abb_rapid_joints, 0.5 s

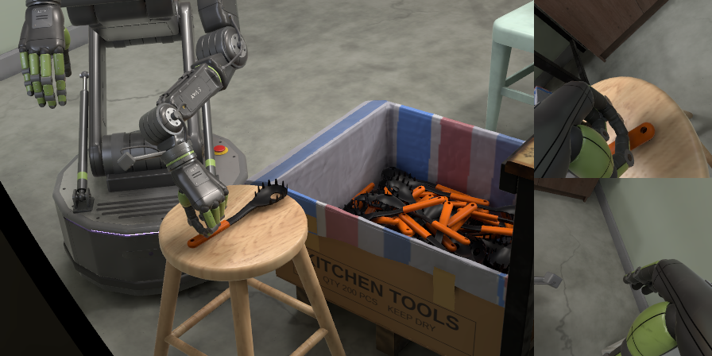R joints 107 26 -102 99 -112 73 -102, 545 -58 769, 0 -1 -100, 100 0 0, 96, tips 15 -12 123, 21 106 124, 4 106 125, -13 107 122, -28 104 102. L joints 40 3 -35 57 -11 -76 71, 612 156 464, 0 0 -100, -77 -64 0, 0, tips 17 -41 106, 19 -50 107, 6 -45 65, -10 -42 58, -22 -41 53. Torso joints 156. Camera 1905 240 1379, -85 3 -53, 8 99 -7
T_ROB_R: MoveAbsJ [106.7,25.8,-102.1,98.6,-112.1,73.2,-102.1], vmax, fine, tool0;
T_ROB_R: g_MoveTo 96.0;
T_ROB_R: Set_thumb [15.0,-12.0,123.1];
T_ROB_R: Set_index [21.1,105.6,124.2];
T_ROB_R: Set_middle [3.9,106.3,125.3];
T_ROB_R: Set_ring [-12.5,106.7,121.6];
T_ROB_R: Set_little [-28.2,104.4,102.2];
T_ROB_L: MoveAbsJ [39.7,3.1,-35.0,56.6,-11.2,-75.7,71.0], vmax, fine, tool0;
T_ROB_L: g_MoveTo 0.0;
T_ROB_L: Set_thumb [17.2,-41.2,106.0];
T_ROB_L: Set_index [19.5,-50.4,107.2];
T_ROB_L: Set_middle [6.5,-44.7,64.8];
T_ROB_L: Set_ring [-10.3,-41.9,57.8];
T_ROB_L: Set_little [-21.6,-41.0,52.5];
Set_torso [156.0];

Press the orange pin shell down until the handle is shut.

T_ROB_L: MoveAbsJ [35.1,7.5,-33.9,65.9,-10.2,-78.4,69.3], vmax, fine, tool0;
T_ROB_L: g_MoveTo 21.5;
T_ROB_L: Set_thumb [16.2,-22.2,107.0];
T_ROB_L: Set_index [17.1,-72.2,108.0];
T_ROB_L: Set_middle [6.5,-43.7,73.9];
T_ROB_L: Set_ring [-10.2,-41.0,64.5];
T_ROB_L: Set_little [-20.8,-38.7,59.7];
